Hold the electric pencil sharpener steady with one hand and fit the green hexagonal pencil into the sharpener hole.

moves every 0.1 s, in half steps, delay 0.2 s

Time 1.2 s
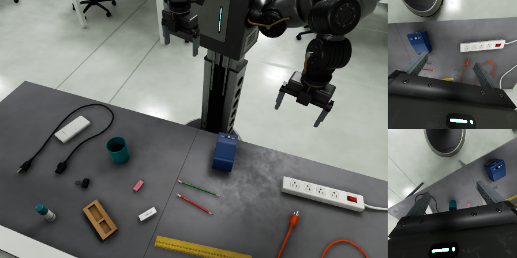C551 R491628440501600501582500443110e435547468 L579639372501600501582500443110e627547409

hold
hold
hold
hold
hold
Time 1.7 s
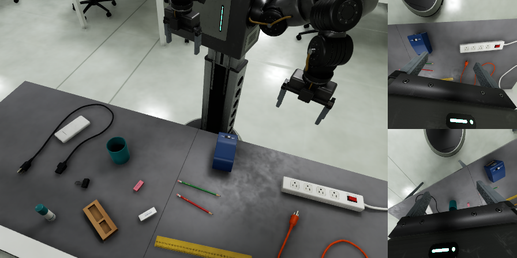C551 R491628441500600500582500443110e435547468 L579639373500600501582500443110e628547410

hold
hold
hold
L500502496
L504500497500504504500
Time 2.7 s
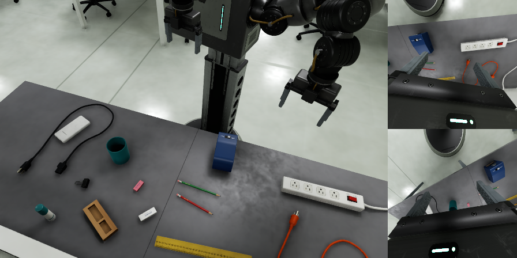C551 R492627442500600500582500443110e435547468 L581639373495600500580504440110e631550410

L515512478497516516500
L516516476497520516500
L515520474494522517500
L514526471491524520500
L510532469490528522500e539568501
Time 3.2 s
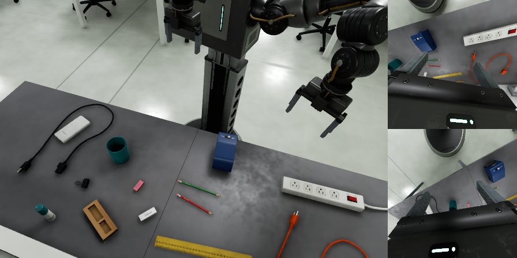C551 R492627442500600500582500443110e435547468 L585642367481598499569512428110e640560412

L506538469488532521500e536576495
L501544470486534520500e529580490
L493548468485536522500e521586483
L483556465483540521500e515590478
L474560466479544521500e506592474
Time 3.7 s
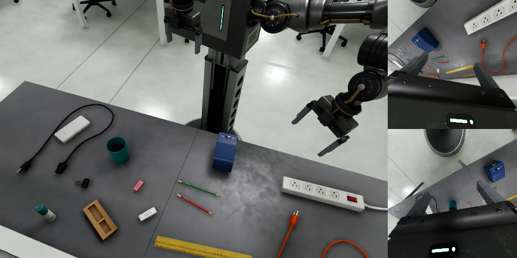C551 R492627442500600500582500443110e435547468 L587651360464593497546515413110e650577411

L463562467475548519500e499590471
L449564467474550518500e486592460
L438564468472554518500
L424560468468556516500
L413560470464560514500e449572445
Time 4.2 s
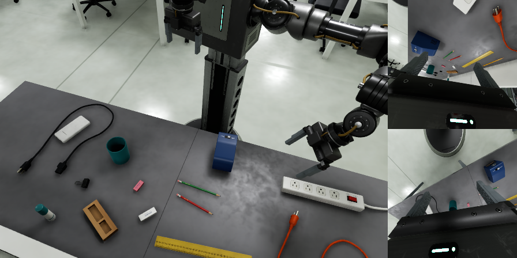C551 R492627442500600500582500443110e435547468 L577668350444583500500500400110e650602404

L401554471461564512500e436562443
L394542472457566511500e427544439
L390540479457568511500e418538439
L388532484454572509500e412524438
L392526491454574505500e407514445
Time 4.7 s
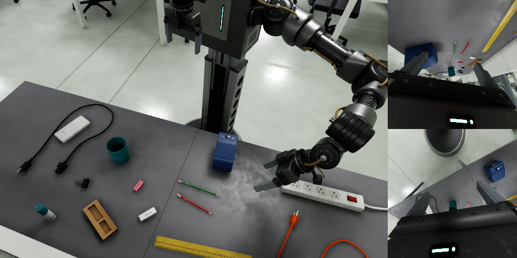C551 R492627442500600500582500443110e435547468 L556681343437577507454470417110e635620389

R499500502 L393518496452576504500e402502445
L400510501454578503500e399492452
L406504506454580503500e398478454
L417498507455580501500e401468462
L426494507455580501500e405462471
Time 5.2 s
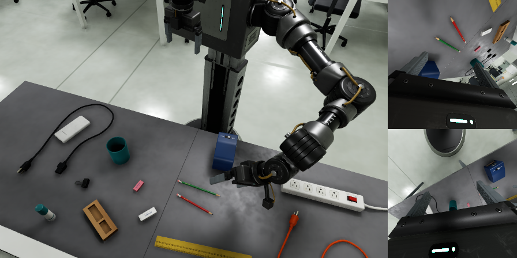C551 R492627442500600500582500443110e435547468 L525687341442579519418443490110e610622373

L435490507456580499500e406460475
L444484502459578498500e407454480
L453478497461576495500e409446486
L459472494461576495500e415442493
L467468491464574492500e416440500
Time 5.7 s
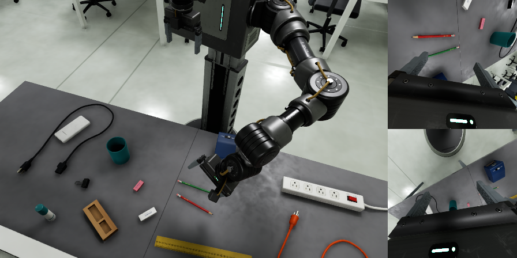C551 R492627442500600500582500443110e435547468 L508685342458588523440454565110e585612366

L476466486466570488500
L484468483467566485500
L496466480467564480500
L511474481471560473500
L526480482473552467500
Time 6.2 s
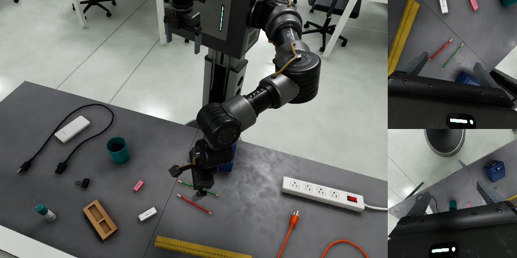C551 R492627442500600500582500443110e435547468 L501678339478596516487481597110e563597366

L541492484478540463500e446460521
L557502487481528460500e454470518
L565508489486518460500e462484515
L568510492488512461500e468494511
L563510494488508465500e474500508
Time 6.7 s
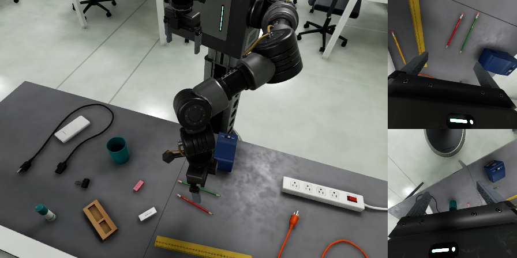C551 R492627442500600500582500443110e435547468 L509674334510599497527500596110e549586371

L555508495490506471500e481500507
L550506497492504474500
L538502498494502480500
L527500499493502486500
L516500499
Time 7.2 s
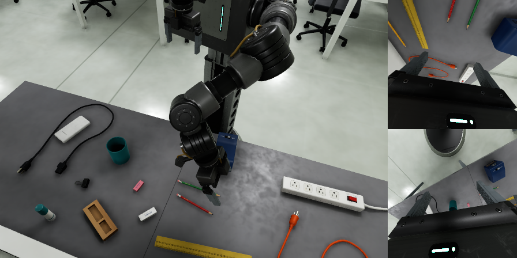C551 R492627442500600500582500443110e435547468 L525676332538592486535500594110e543586373

L507500499499500497500
hold
hold
hold
R483500512e485488517 L483506512500500500460
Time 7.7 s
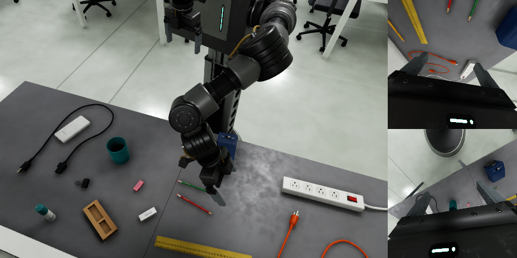C551 R492627442500600500582500443110e435547468 L528676332544588483535500593110e542586373

R463500527e468480536 L466514526500500500460
R437500543e442484548 L441522541500500500460
R421498555e423496554 L421528553500500500460
R412498560e415504562 L412534560498500499460e421520536
R418500556e423506563 L414538561500500500460e419522541
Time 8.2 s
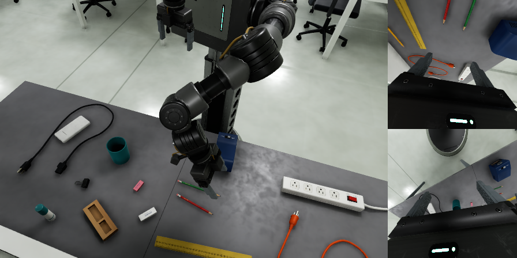C551 R483627448500600500582500443110e429545474 L520680338543589484535500594085e537588375

R436500545 L423548554500500500473
R459500529 L440560542
R482500514 L470574521
L496580498
L509570491
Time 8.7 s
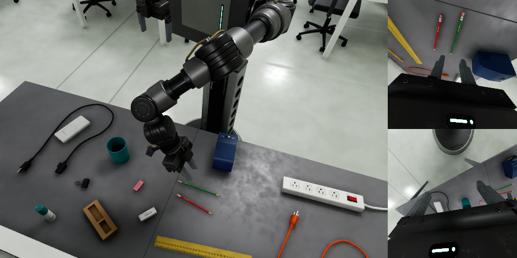C551 R466627460500600500582499443110e411546488 L500692352544588483535500594036e518597384

L511550492
L506524496
hold
hold
hold
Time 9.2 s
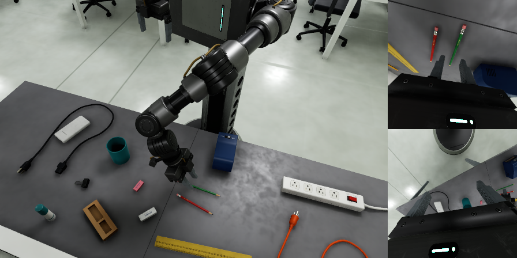C551 R466627460500600500582500443110e411546489 L502706350544588484535500594036e515609385

L508510497
L515522496
L523532498
L523534498500502500500
L519530498
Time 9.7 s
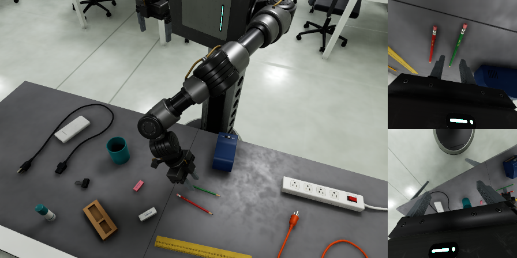C551 R466627460500600500582500443110e411546489 L504709350544588483535500594036e516610385

L512522497
L508518497
L505514498
L503508499
hold
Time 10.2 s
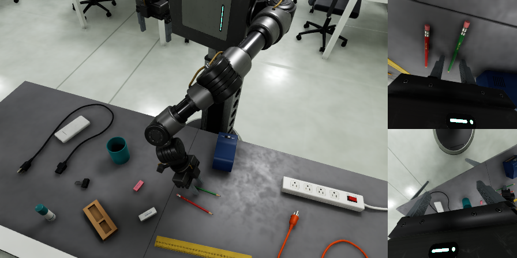C551 R466627460500600500582500443110e411546489 L508715349544588483536500593036e519615383

hold
L500502500500500500464
hold
hold
hold
hold
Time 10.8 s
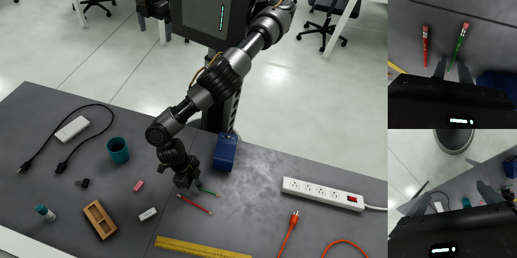C551 R466627460500600500582500443110e411546489 L508716349544588483536500593021e519616383

hold
hold
hold
L502480501
L502456501500498500500
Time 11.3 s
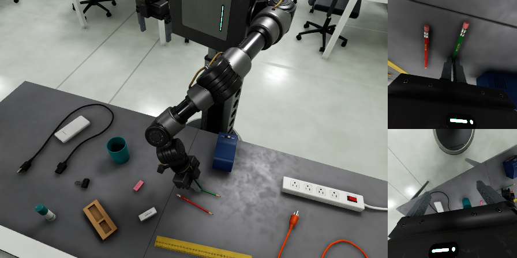C551 R466627460500600500582500443110e411546489 L508716349544588483536500593007e519616383

L500426500500496500500
R500500500500502500500 L498408504500494500500
R491504496500514500500 L497392505500488500500
R480512486500528500500 L494392513503478499500
R466522477500546500500e489508504 L486414529503456499500e478448523
